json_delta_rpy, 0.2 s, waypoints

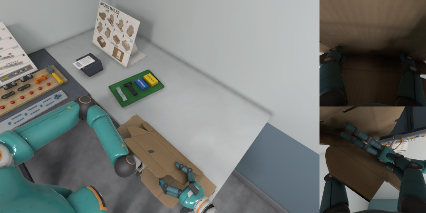R 413 -87 105, 13 95 -29, -97 18 15, 61, tips 0 -40 146, 12 38 147, -12 38 146. L 464 5 20, 71 -7 -70, 5 100 -5, 126, tips 0 76 145, 12 -75 146, -12 -74 147. Base. Camera 240 -182 759, 45 41 -80, 70 -72 2

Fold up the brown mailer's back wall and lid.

{"right": {"position": {"x": 12.1, "y": -0.6, "z": 6.3}, "rotation": {"roll": 2.2, "pitch": 5.3, "yaw": -0.9}, "grip": 0.46, "thumb": {"thumb_x": 0.0, "thumb_y": 3.3, "thumb_z": -0.1}, "index": {"index_x": 0.0, "index_y": 0.1, "index_z": -0.1}, "middle": {"middle_x": 0.0, "middle_y": 0.1, "middle_z": -0.1}}, "left": {"position": {"x": 0.7, "y": 0.8, "z": -10.4}, "rotation": {"roll": 0.5, "pitch": 0.8, "yaw": -0.1}, "grip": 0.94, "thumb": {"thumb_x": 0.0, "thumb_y": -6.0, "thumb_z": 2.0}, "index": {"index_x": 0.0, "index_y": 3.1, "index_z": 1.2}}, "base": {"forward": 0.1, "left": 0.0, "turn_left": 0.0}}
